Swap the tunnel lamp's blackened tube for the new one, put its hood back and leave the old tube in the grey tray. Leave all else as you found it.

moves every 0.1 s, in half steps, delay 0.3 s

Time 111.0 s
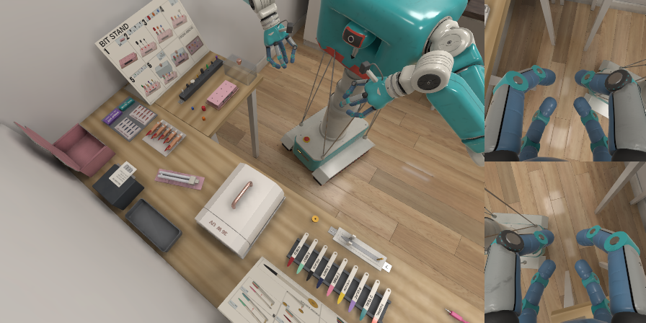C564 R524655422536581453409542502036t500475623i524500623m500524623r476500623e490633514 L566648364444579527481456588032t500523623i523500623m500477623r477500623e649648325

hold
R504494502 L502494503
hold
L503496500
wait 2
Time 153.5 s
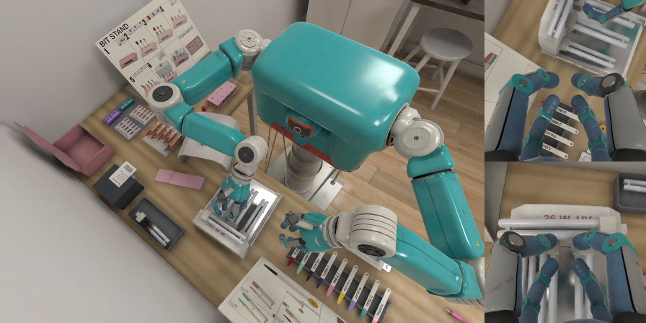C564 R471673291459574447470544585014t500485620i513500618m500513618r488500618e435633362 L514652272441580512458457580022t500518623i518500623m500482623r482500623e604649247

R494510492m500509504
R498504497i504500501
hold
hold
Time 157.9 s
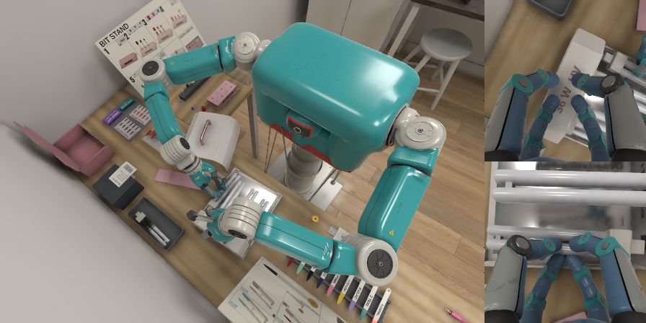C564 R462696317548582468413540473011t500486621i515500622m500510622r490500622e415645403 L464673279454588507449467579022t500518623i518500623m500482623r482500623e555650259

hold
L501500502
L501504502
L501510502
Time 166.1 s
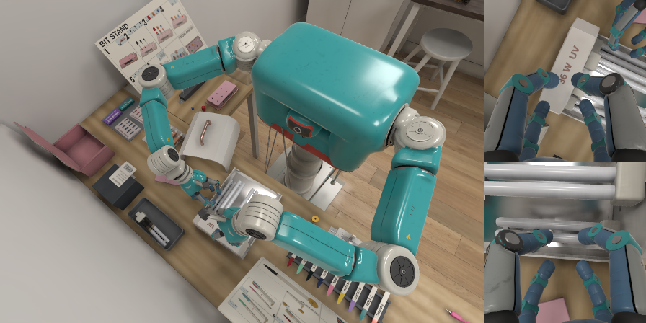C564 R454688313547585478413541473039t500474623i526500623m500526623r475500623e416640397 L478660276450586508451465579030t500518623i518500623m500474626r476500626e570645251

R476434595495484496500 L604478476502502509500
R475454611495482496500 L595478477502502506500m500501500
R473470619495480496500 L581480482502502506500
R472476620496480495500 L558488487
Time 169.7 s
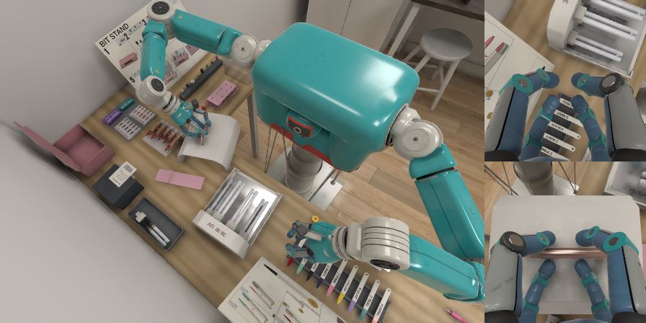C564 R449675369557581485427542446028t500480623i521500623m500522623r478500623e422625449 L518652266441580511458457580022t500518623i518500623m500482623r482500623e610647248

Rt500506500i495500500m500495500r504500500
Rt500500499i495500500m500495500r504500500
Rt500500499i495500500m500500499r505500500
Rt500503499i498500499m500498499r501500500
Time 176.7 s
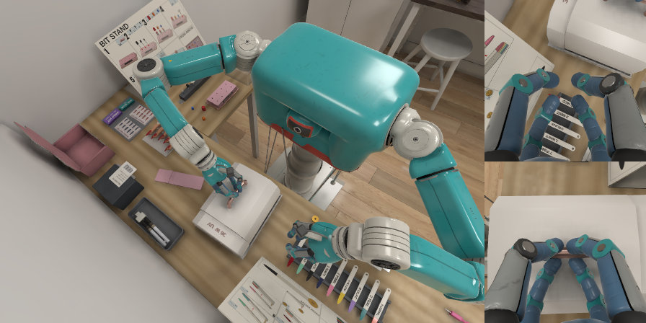C564 R479672308548579463413542475013t500488623i511500622m500515622r485500622e418633391 L518652266441580511458457580022t500518623i518500623m500482623r482500623e610647248

R504500502t499516491m497479488
R504502502t499516491m497479488
Rt499515491m497479488
Rt499515491i483499490m497479487r520499488
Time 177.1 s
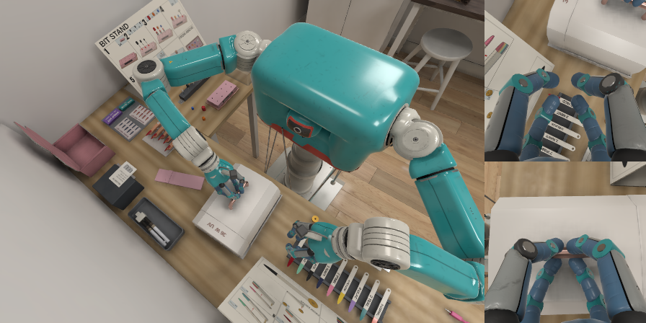C564 R480673308548580463412541476013t500488623i511500622m500515622r485500622e418633390 L518652266441580511458457580022t500518623i518500623m500482623r482500623e610647248

Rt499516491i483499490m497479487r520499488
Rt499516491i483499490m497479488r520499488
Rt499516491i483499490m497479488r520499488
R501496502500500500500t499516491i483499490m497479488r520499488
Rt499516491i483499490m497479488r520499488
Rt499516491i483499490m497479488r520499488
Rt499516491i483499490m497479488r520499488
R501498502t499510495i489499494m498487493r513499493
Rt500502499i498500499m500498499r502500499
Rt500499500i501500500m500501500r499500500
Rt500498500i502500500m500502500r498500500
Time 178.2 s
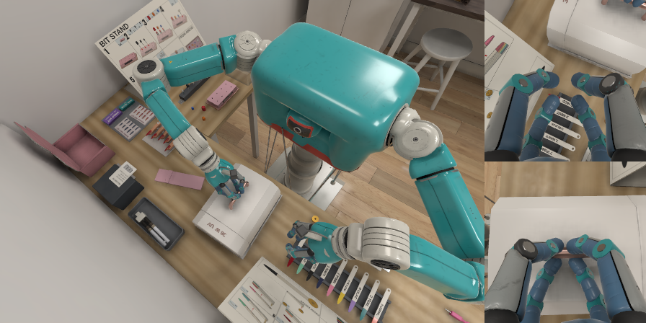C564 R480673308548579463412541476017t500486624i513500623m500516623r484500622e418633390 L518652266441580511458457580022t500518623i518500623m500482623r482500623e610647248

Rt500497500i503500500m500503500r497500500
Rt500492499i507500500m500506500r494500500
Rt500482499i517500500m500516500r483500500
Rt500478499i524500500m500522500r476500501
Rt500484500i518500501m500515500r484500501
Rt500493500r493500500
hold
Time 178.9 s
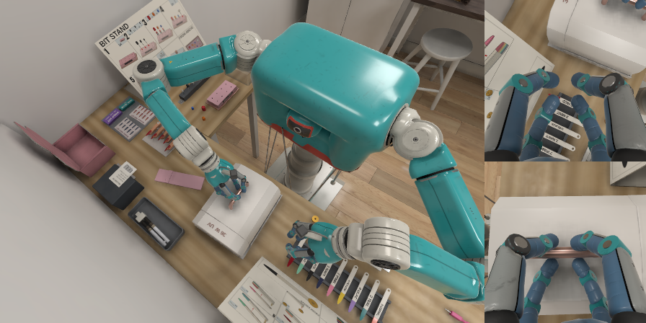C564 R480673308548579463412541476046t500470623i526500623m500529623r470500623e418633390 L518652266441580511458457580022t500518623i518500623m500482623r482500623e610647248

Ri501500500r501500500
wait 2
R500494503
R492484509
R480466517501500502500
R466442528
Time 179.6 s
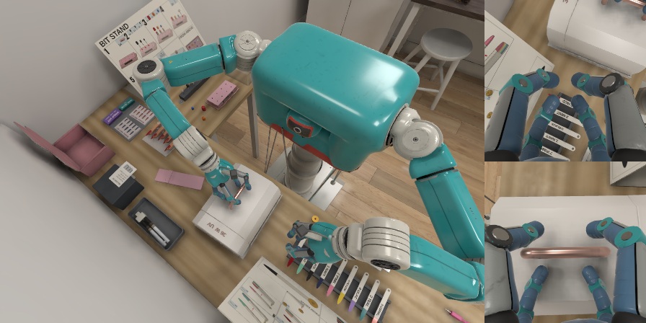C564 R480673308548579463412542476061t500463623i537500623m500537623r463500623e418633390 L518652266441580511458457580022t500518623i518500623m500482623r482500623e610647248

R459426535
R456420538
R459426532
R468444524
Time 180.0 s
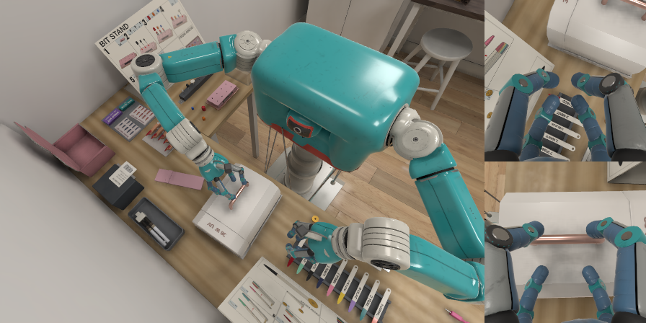C564 R474664312547580463412541476061t500463623i537500623m500537623r463500623e416628397 L518652266441580511458457580022t500518623i518500623m500482623r482500623e610647248

R482466516
R493484508
hold
hold
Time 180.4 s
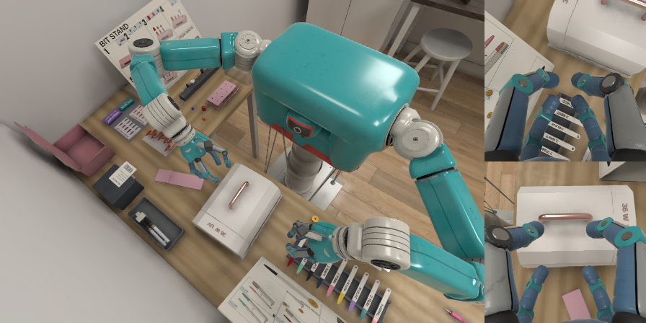C564 R466651318547580463412541476061t500463623i537500623m500537623r463500623e416623404 L518652266441580511458457580022t500518623i518500623m500482623r482500623e610647248

hold
hold
hold
hold
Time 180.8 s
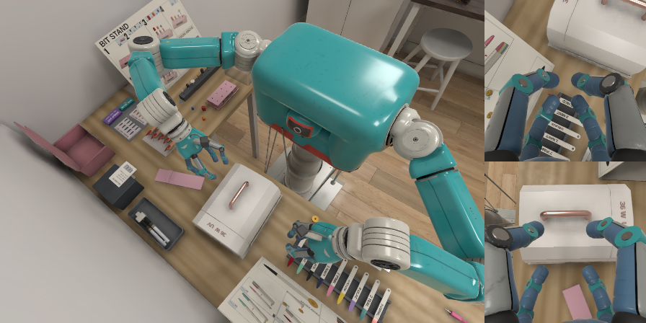C564 R466650319548580463412541476061t500463623i537500623m500537623r463500623e416623404 L518652266441580511458457580022t500518623i518500623m500482623r482500623e610647248

hold
hold
hold
hold
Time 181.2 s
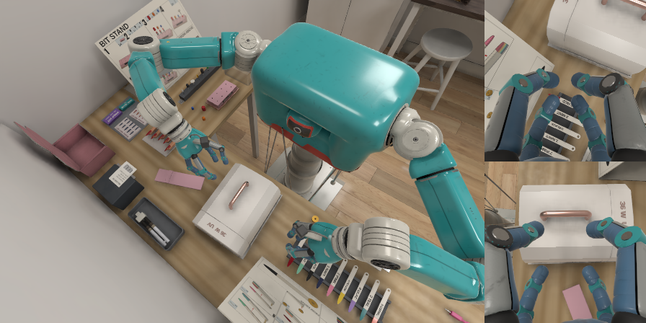C564 R466650319547580463412541476061t500463623i537500623m500537623r463500623e416623404 L518652266441580511458457580022t500518623i518500623m500482623r482500623e610647248

hold
hold
hold
hold
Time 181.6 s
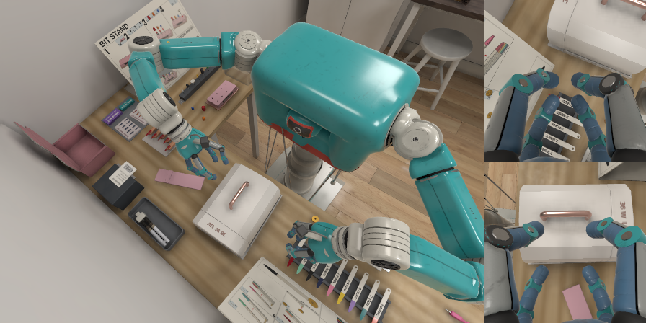C564 R466650319547580463412541476061t500463623i537500623m500537623r463500623e416623404 L518652266441580511458457580022t500518623i518500623m500482623r482500623e610647248

done
